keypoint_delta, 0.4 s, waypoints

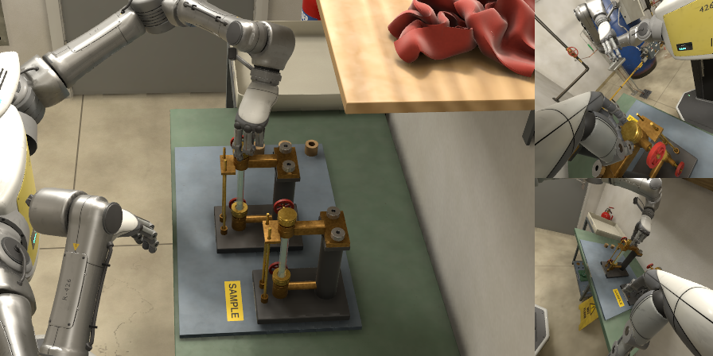R -217 1176 1029, 0 100 0, 70 0 71, 104, tips 9 -10 133, 25 112 135, 7 113 135, -11 113 131. L 19 1196 1370, 2 100 0, 29 0 96, 14, tips 16 -35 133, 25 -78 136, 5 -51 127, -11 -46 60. Base. Camera 1472, 3 68 73, 100 -5 0

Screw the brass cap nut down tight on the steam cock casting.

R496499500501500501501500501t500500500i500500500 L489498499494500488500500515t503473489i499522494m501496502r500501501 B500500500
